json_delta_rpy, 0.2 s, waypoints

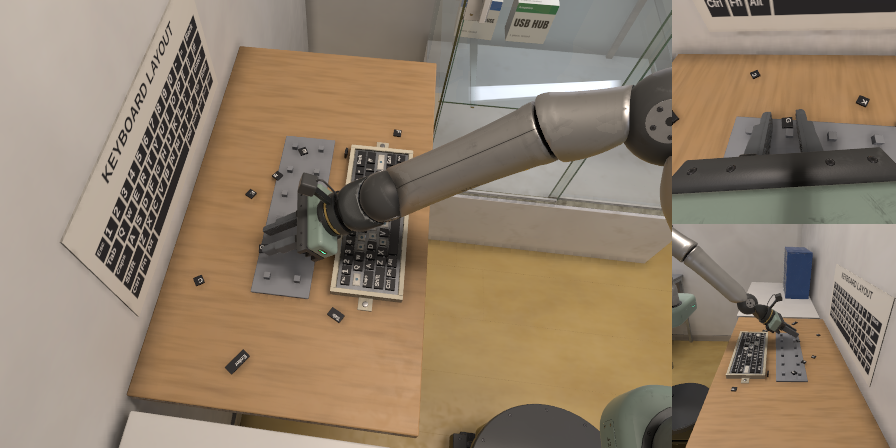R 680 -272 898, 82 13 -56, 16 -99 0, 27. Base. Camera 514 108 1652, 7 -49 -87, -99 -13 -1

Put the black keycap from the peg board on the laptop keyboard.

{"arm": {"position": {"x": 13.0, "y": -1.0, "z": -4.0}, "rotation": {"roll": -0.1, "pitch": 0.1, "yaw": 0.7}}, "base": {"forward": -0.2, "left": -0.1, "turn_left": 0.0}}
